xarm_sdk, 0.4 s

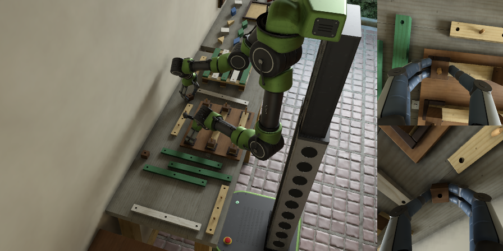R 513 -320 875, 0 0 -100, 62 78 0, 30, tips 0 -24 145, 12 23 146, -12 23 146. L 415 -3 896, 37 3 -93, -2 -100 -4, 31, tips 0 24 144, 12 -24 146, -12 -24 146. Base. Camera 56 1236 2231, 20 -68 -70, -96 -29 0
right.set_servo_cartesian([513.3, -320.1, 874.6, -179.9, -0.2, 141.5])
right.set_gripper_position(202)
right.move_thumb(0.0, -23.9, 145.4)
right.move_index(11.5, 23.2, 146.3)
right.move_middle(-11.5, 23.3, 146.5)
left.set_servo_cartesian([414.8, -3.0, 895.6, -177.4, -21.4, -1.9])
left.set_gripper_position(206)
left.move_thumb(0.0, 23.6, 144.4)
left.move_index(11.5, -24.1, 146.0)
left.move_middle(-11.5, -24.1, 146.2)
base.move(0.0, 0.0, 0.0)

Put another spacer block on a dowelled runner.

right.set_servo_cartesian([513.3, -319.8, 872.5, -180.0, -0.1, 141.5])
right.set_gripper_position(73)
right.move_thumb(0.0, 5.5, 130.4)
right.move_index(11.5, 0.3, 137.1)
right.move_middle(-11.5, 0.4, 137.2)
left.set_servo_cartesian([414.7, -3.4, 896.9, -177.4, -21.4, -1.9])
left.set_gripper_position(253)
left.move_thumb(0.0, 27.4, 144.4)
left.move_index(11.5, -27.7, 146.0)
left.move_middle(-11.5, -27.7, 146.2)
